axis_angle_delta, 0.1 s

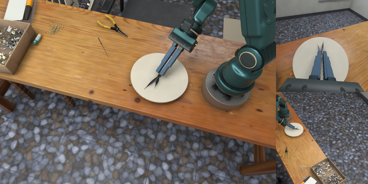R 222 9 770, 36 68 -64, 88 -47 0, 5. Camera 229 371 1293, 8 -45 -89, -97 -25 4

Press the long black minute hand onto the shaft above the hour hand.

position: 0.0 -0.1 -0.7; rotation: -0.83 0.47 0.28 0.1; gripper: 0.8
